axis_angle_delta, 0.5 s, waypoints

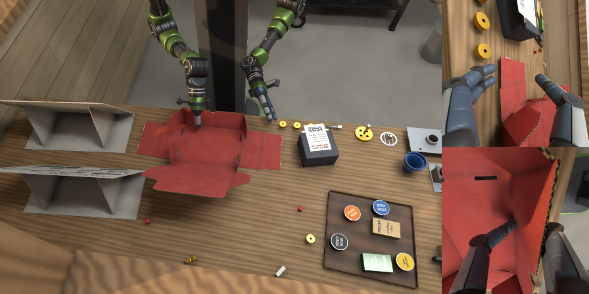R 434 -48 29, 9 0 -100, -100 0 -9, 0, tips 0 -6 144, 12 9 146, -12 8 146. L 428 232 75, 78 42 -46, 56 -16 81, 66, tips 0 42 145, 12 -41 146, -12 -41 146. Base. Camera 1144 141 1057, -50 -8 -86, -8 100 -4

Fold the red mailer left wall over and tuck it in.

right position: 0.7 0.0 2.8; rotation: 0.08 1.00 0.03 10.1; thumb: 0.0 1.9 -1.0; index: 0.0 -1.8 -0.8; middle: 0.0 -1.7 -0.9
left position: 2.5 0.4 -1.8; rotation: -0.03 -0.04 -1.00 3.2; thumb: 0.0 0.0 0.0; index: 0.0 0.0 0.0; middle: 0.0 0.1 0.0
